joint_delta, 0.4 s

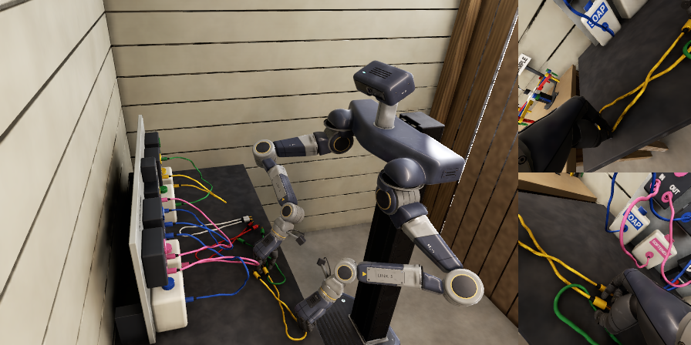R joints 8 75 -112 94 32 -66 93, 445 55 23, 0 0 -100, 97 25 0, 13, tips 15 28 124, 15 66 125, 7 44 74, -10 40 66, -21 39 59. L joints 98 63 -121 118 19 -54 47, 385 323 18, -1 11 -99, -100 -7 0, 0, tips 15 -42 125, 17 -51 126, 6 -45 63, -10 -43 56, -22 -42 51. Torso joints 600. Base. Camera 733 996 1014, -23 -83 -51, -97 25 2

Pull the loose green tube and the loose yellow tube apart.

R499500500500500500500494t500504500i500495500m500500500r500500500l500500499 L500499499498499501500500t502480492i503520492m500500500r500500500l500500500 B500500500
